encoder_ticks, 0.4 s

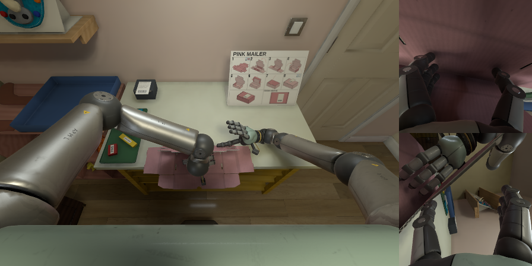R joints 46 38 -87 56 2 86 50, 508 -115 126, -16 96 21, 2 -21 98, 125, tips 0 -69 147, 23 74 146, 0 74 146, -23 74 146. L joints 75 7 -114 105 -74 -51 109, 453 3 25, 50 0 -86, -14 99 -8, 106, tips 0 63 145, 23 -64 146, 0 -61 147, -23 -61 146. Torso joints 795. Base. Head 0 55. Camera 121 -2 711, 57 0 -82, 0 -100 0
2570,2478,1063,2689,2065,3031,2620,125,0,-69,147,23,74,146,0,74,146,-23,74,146,2901,2129,746,3243,1210,1467,3294,106,0,63,145,23,-64,146,0,-61,147,-23,-61,146,795,0,0,2048,2047,2674

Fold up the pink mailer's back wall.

2585,2466,1081,2668,2049,3038,2638,126,0,-81,143,23,73,147,0,73,147,-23,74,147,2892,2142,727,3235,1271,1448,3244,92,0,53,147,23,-53,149,0,-61,147,-23,-61,147,793,0,0,2048,2046,2674
